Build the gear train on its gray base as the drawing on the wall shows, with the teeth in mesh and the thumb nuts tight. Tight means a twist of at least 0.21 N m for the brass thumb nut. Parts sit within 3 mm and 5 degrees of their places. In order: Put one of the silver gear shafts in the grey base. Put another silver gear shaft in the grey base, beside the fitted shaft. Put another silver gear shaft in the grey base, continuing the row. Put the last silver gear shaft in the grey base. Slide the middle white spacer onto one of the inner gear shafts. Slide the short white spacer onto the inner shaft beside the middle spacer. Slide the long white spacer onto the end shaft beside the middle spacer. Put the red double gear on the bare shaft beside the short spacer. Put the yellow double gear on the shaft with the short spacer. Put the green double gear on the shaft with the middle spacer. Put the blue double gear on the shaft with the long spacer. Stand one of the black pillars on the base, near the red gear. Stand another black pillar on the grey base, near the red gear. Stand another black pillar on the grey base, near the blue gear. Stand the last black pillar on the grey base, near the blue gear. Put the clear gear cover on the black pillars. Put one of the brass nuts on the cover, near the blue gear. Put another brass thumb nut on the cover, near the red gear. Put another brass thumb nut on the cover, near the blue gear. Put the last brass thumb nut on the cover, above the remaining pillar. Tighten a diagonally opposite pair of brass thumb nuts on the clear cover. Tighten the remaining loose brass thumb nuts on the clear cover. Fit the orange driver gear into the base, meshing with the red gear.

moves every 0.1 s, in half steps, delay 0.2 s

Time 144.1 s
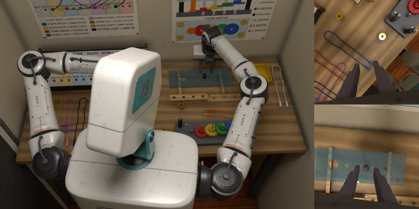C555 R541778484501598519600500496036e564704400 L470758415500600500575500434035e394687415

R500516500
R500534500
R501538499
R500530500
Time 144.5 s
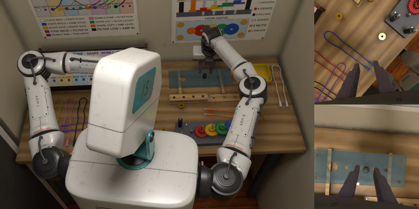C555 R541781484501598520600500495036e565706400 L470758415500600500575500434035e394687415

R500516500
hold
hold
R500500500500500500464
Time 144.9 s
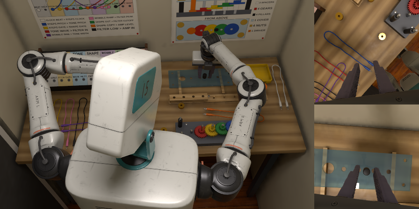C555 R541786484501598520600500495036e564708400 L470758415500600500575500434035e394687415

hold
hold
hold
hold
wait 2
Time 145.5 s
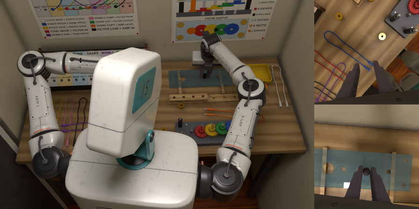C555 R541786484501598520600500495017e564708400 L470758415500600500575500434035e394687415

hold
R500480500
R500458494
R501440482
R503432465
